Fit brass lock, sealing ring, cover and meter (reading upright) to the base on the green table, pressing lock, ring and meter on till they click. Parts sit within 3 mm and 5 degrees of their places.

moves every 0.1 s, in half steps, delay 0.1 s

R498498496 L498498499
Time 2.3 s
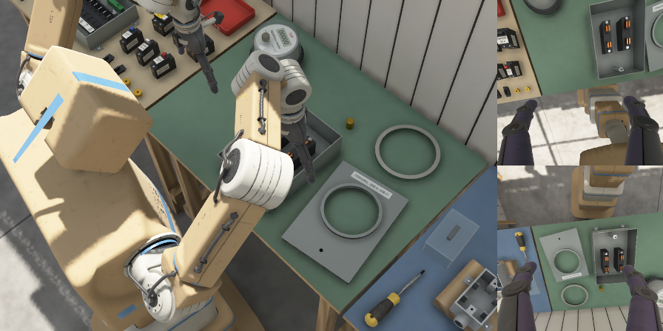C560 R504772413500600500443500582126t500426646i500574647e489698358 L451776478500600500557500418126t500575646i500426647e396699488

Lt500502499i500498499
Lt500510494i500490495
R498498499 L498498496t500519488i500480489
Lt500523483i500476484
Lt500518485i500481486
Lt500509491
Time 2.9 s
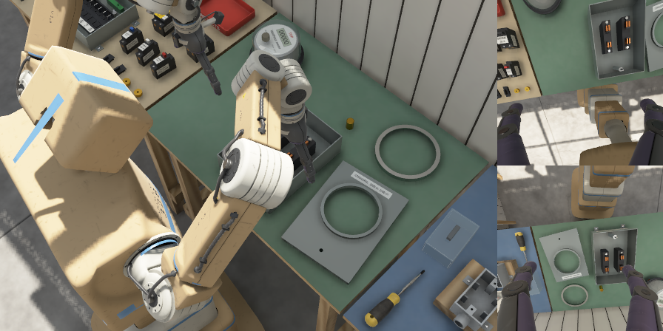C560 R504772413500600500443500582126t500426646i500574647e489698358 L451777478500600500557500418126t500599629i500403633e396699488

Lt500503497
hold
Rt500501500i500499500 Lt500499501i500501500
R502510494502490501500t500512500i500488500 L494504505503490500500t500495504i500506503
R507530490503476502500t500512504i500482505 L487516518507474498500i500506503
R516554482505460504500t500503499i500497499 L477532535510454497500t500495504i500505502
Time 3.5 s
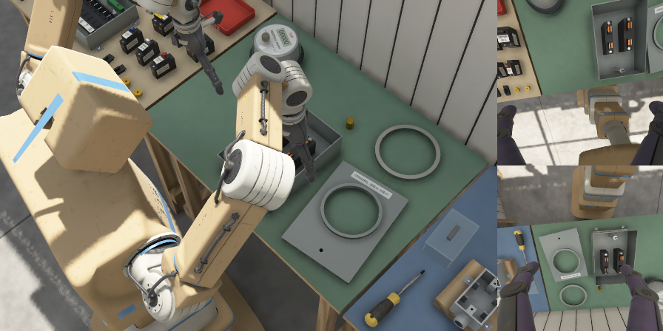C560 R505775413499600501437499578112t500435647i500564648e491699357 L450778480500600502563501423126t500598629i500406634e395700489

R524572478506444505500t500499499i500499499 L468546546514438495500t500495504i500502501
R526586475508434506500i500503497 L466552552516430492500t500499500i500502501
R529592474509430504500t500502499i500499498 L465552554516428489500t500494504i500512507
R527592473512430504500t500509501i500488501 L468544546513438489500t500501500i500500501
R527594473512428504500t500527502i500461500e558564478 L474534535510452493500t500494505i500511506
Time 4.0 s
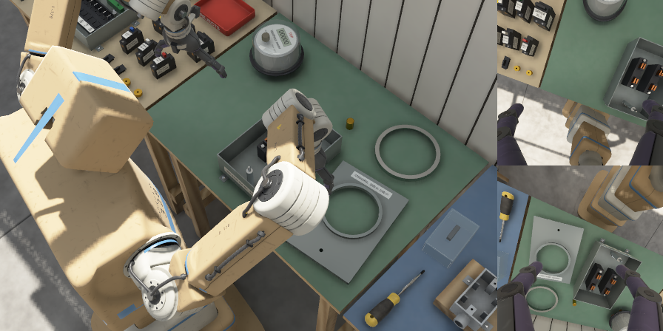C560 R512797407493600505406491532106t500437646i500560647e504709350 L442791493503599514595502470126t500592634i500414638e390707499

R527590473513430502500t500500499i500502500e557572480 L484518518506472495500t500500501i500494496
R530594473514428501500t500492498e555580479 L492508507
R529592474516430502500e548582478
R529594474517430500500e543586479 Lt500501499
R529592474517430497500t500499500e533580482
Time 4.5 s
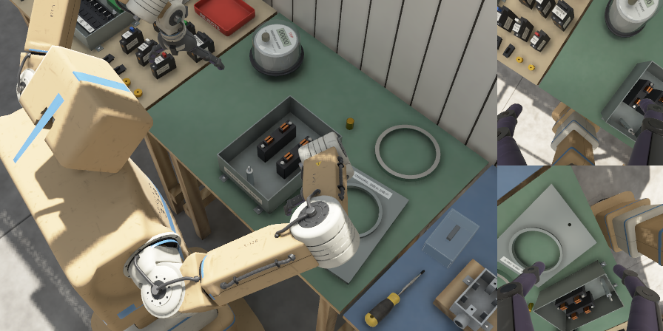C560 R519821401485598511405489470107t500437646i500561647e517728344 L441794496503599517598500482126t500592635i500409635e389708501

R529592474518430496500e526578485
R526590475520432497500e521576485
R524588478518438496500e516572489
R517576483514454498500e510560500
R509558492507476498500e506554505
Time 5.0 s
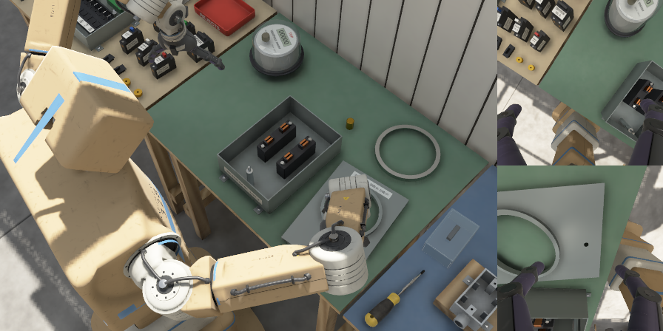C560 R526844396479597515435498424108t500437646i500562647e522746341 L441794496503599517598500482126t500592634i500409635e389708501

R502534497504492498500
R497514498501498498500 L496498499
R498498499
hold
hold
hold
